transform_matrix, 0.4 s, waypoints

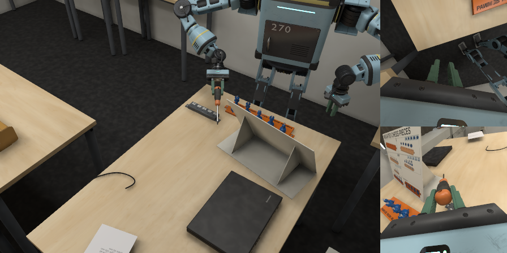R 425 -259 892, 87 32 -37, 34 -94 -1, 33. L 328 277 865, 0 0 -100, -71 -71 1, 21. Base. Camera 1688 98 1898, -67 -27 -69, -37 93 0
right matrix: 0.356 0.335 0.872 0.425 0.115 -0.942 0.315 -0.259 0.927 -0.012 -0.374 0.892; gripper: 0.033
left matrix: 0.707 -0.707 -0.004 0.328 -0.707 -0.707 -0.005 0.277 0.000 0.006 -1.000 0.865; gripper: 0.021
base: 0.000 0.000 0.000

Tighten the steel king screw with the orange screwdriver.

right matrix: 0.696 0.340 0.633 0.401 0.249 -0.941 0.232 -0.227 0.674 -0.004 -0.739 0.947; gripper: 0.000
